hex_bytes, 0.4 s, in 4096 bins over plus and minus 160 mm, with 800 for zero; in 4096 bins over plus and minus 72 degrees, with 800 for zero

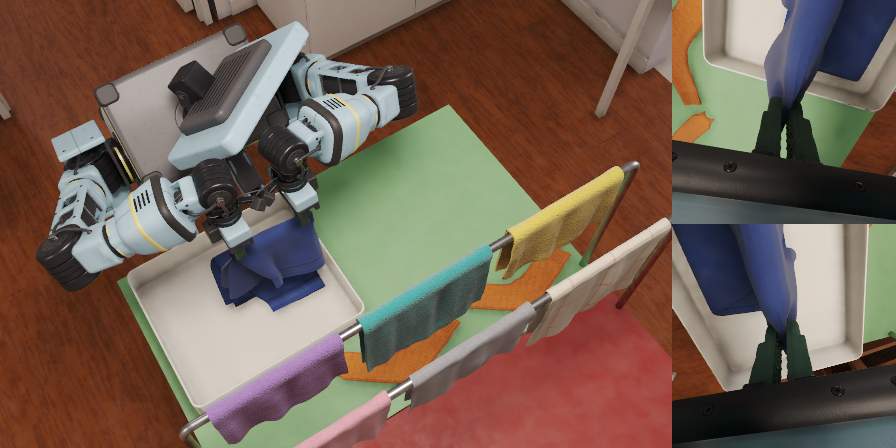R -252 1336 688, 5 99 -12, 52 -13 -84, 7. L -128 1337 761, 8 99 -11, -53 14 84, 7. Base. Camera 2372, -4 87 49, 100 4 0

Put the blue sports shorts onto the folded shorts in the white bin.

7F883E873800800800F4780D7C3872800800800F24800800800
